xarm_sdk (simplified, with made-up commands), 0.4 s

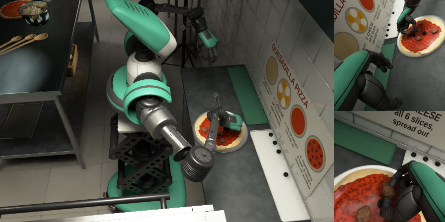R 416 -101 40, 0 35 -94, 100 -1 0, 11, tips 17 27 106, 18 62 109, 7 43 69, -10 41 61, -22 40 56. L 330 190 236, 1 1 -100, -59 81 0, 62, tips 15 -8 124, 24 -85 125, 6 -86 125, -9 -40 66, -21 -39 59. Base. Camera 32 -1015 1162, 6 68 -73, 100 -9 -1
right.set_servo_cartesian([415.5, -100.7, 39.6, -179.7, -20.4, 89.4])
right.set_gripper_position(96)
right.move_thumb(17.3, 27.0, 106.4)
right.move_index(17.8, 62.3, 108.7)
right.move_middle(6.6, 43.4, 68.9)
right.move_ring(-10.3, 41.1, 60.9)
right.move_little(-21.7, 40.2, 55.6)
left.set_servo_cartesian([330.3, 189.9, 236.0, -180.0, 0.7, -144.1])
left.set_gripper_position(552)
left.move_thumb(14.5, -8.3, 124.2)
left.move_index(23.7, -85.3, 125.4)
left.move_middle(6.0, -85.9, 125.2)
left.move_ring(-9.5, -39.9, 65.8)
left.move_little(-21.0, -39.2, 59.4)
base.move(0.0, 0.0, 0.0)

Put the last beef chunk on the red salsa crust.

right.set_servo_cartesian([372.7, -28.6, 25.5, -179.9, -20.6, 103.5])
right.set_gripper_position(65)
right.move_thumb(17.0, 27.9, 105.7)
right.move_index(18.3, 58.3, 107.0)
right.move_middle(6.6, 43.4, 69.1)
right.move_ring(-10.5, 41.3, 60.5)
right.move_little(-21.3, 40.1, 55.6)
left.set_servo_cartesian([330.3, 190.0, 235.8, -179.9, 0.7, -144.1])
left.set_gripper_position(548)
left.move_thumb(14.5, -8.2, 124.2)
left.move_index(23.6, -85.7, 125.4)
left.move_ring(-9.5, -40.0, 65.3)
left.move_little(-20.5, -39.3, 59.3)
